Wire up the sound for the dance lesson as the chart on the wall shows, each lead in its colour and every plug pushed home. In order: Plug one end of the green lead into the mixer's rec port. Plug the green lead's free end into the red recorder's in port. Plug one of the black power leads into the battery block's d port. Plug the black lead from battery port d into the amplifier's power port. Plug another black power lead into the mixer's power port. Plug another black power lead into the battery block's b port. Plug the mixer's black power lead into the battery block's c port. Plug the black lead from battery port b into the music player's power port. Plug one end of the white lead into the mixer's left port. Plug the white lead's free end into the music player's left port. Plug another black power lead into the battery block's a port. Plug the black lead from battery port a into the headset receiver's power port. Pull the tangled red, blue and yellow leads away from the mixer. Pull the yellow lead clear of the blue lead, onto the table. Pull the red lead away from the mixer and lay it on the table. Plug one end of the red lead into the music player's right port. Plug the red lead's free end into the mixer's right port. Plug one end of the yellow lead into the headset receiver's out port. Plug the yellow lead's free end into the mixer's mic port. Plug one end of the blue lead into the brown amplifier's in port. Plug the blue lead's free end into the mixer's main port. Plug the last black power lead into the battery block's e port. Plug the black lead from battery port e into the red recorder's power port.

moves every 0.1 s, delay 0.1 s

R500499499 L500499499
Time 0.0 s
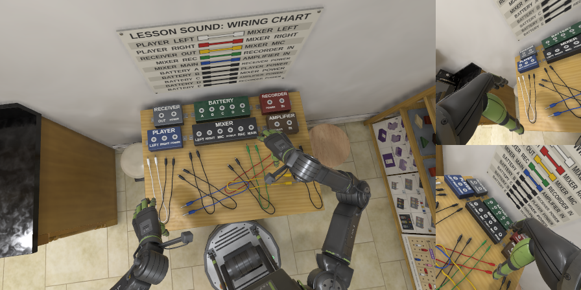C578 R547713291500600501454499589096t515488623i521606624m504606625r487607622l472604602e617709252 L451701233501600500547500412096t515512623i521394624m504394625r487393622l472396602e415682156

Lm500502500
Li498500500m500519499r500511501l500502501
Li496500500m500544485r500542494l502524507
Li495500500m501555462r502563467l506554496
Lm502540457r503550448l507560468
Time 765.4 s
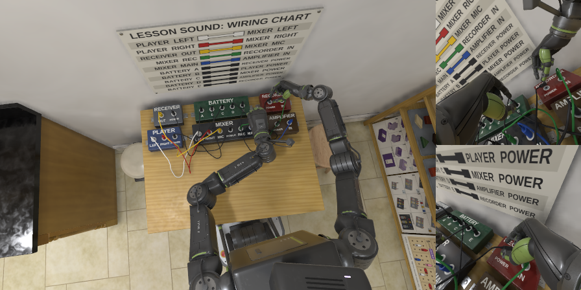C578 R565758363443579477462500592007t515531625i515562626m506544574r490540566l479539559e618721278 L541746337493587548511549413006t515468624i516438625m507457575r490460566l479461560e484727247

R499491498502498496500 L497497501500502500500
R497485498504497492500 L495495503500504500500e490491504
R495483498506495487500 L492495506500506500500e485487505
R493487497508492483500 L490497507500507500500e483488504
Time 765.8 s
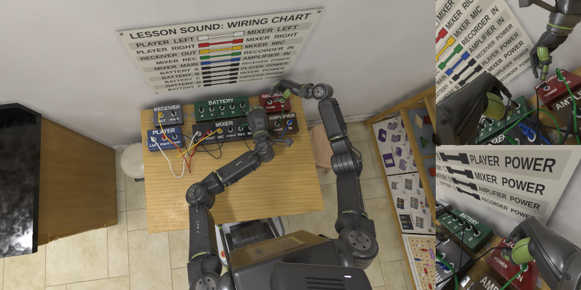C578 R565755363448582478460499591007t515531625i515562626m506544574r490540566l479539559e619720279 L540745338495587548509549413006t515468624i516438625m507457575r490460566l479461560e482725248

R492488497511490479500 L488497509500509499500
R492492496514489476500 L487497510500511499500
R492493496516489476500 L485497512500512500500
R492496495517489477500 L484498513500513500500
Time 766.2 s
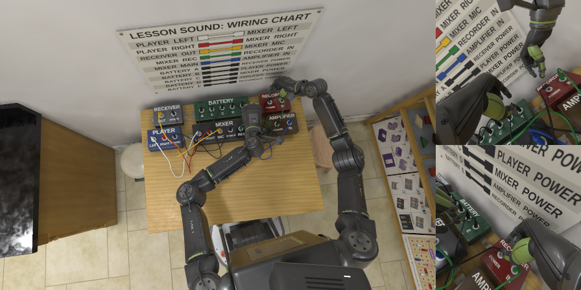C578 R564752362478597487447500585007t515531625i515562626m506544574r490540566l479539559e619716281 L536744342502587548497548413006t515468624i516438625m507457575r490460566l479461560e474721249

R492499495516489479500 L483498514500514500500
R493501496515491482500e500497501 L484499514500514500500
R494502496513492485500 L485499512500513500500
R495502496511493488500 L486500510500511499500
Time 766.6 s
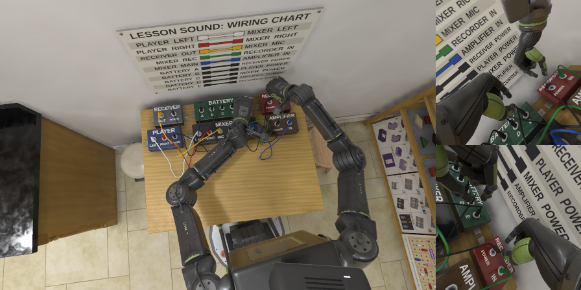C578 R562752362511599510435499576007t515531625i515562626m506544574r490540566l479539559e620714281 L529744349511588547479548415006t515468624i516438625m507457575r490460566l479461560e466716249

R496503496509495490500 L489501508500509499500
R497503497508496492500 L490501508500508500500
R498505497506497495500 L492501506500507500500
R499505497503498497500 L493502504500505500500
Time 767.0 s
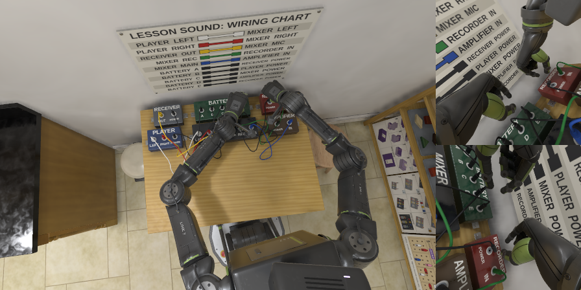C578 R561753362525593526428500570007t515531625i515562626m506544574r490540566l479539559e620715281 L525744353518588545467548419006t515468624i516438625m507457575r490460566l479461560e463709250

R499503498501499498500 L496501501
hold
hold
hold
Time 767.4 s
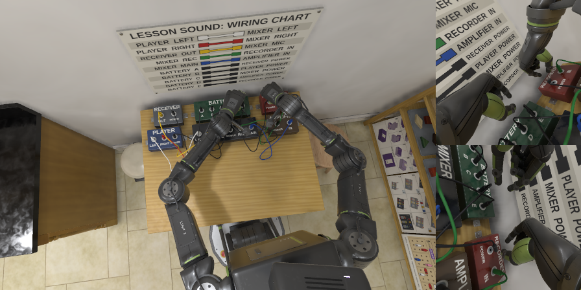C578 R561755362527592529427500569007t515531625i515562626m506544574r490540566l479539559e620716280 L523745355520588544464548420006t515468624i516438625m507457575r490460566l479461560e462705251

hold
R498502498
R498507497
R497511496
R496512495
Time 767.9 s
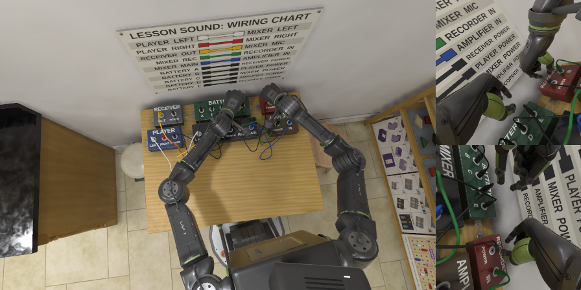C578 R561757361527592529427500569007t515531625i515562626m506544574r490540566l479539559e620717280 L523745355520588544464548420006t515468624i516438625m507457575r490460566l479461560e462705251

R497512495
R498511496
R498507497
R498504498
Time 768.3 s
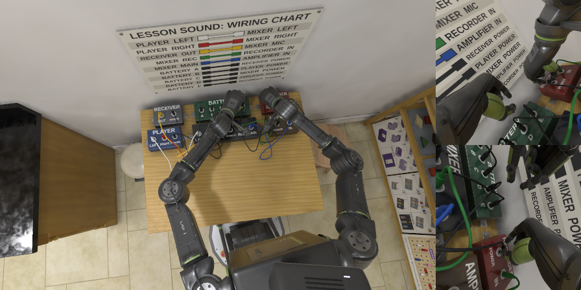C578 R559763360527592529427500569007t515531625i515562626m506544574r490540566l479539559e619719279 L523745355520588544464548420006t515468624i516438625m507457575r490460566l479461560e462705251

hold
R500500498
hold
hold
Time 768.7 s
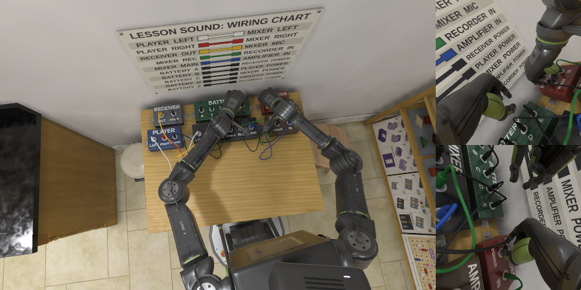C578 R559764360527592529427500569007t515531625i515562626m506544574r490540566l479539559e619720279 L523745355520588544464548420006t515468624i516438625m507457575r490460566l479461560e462705251

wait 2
Rt500502500i500499500
R500498500t500506500i500495500
hold
Rt500506500i501494500
Rt500506500i501494500
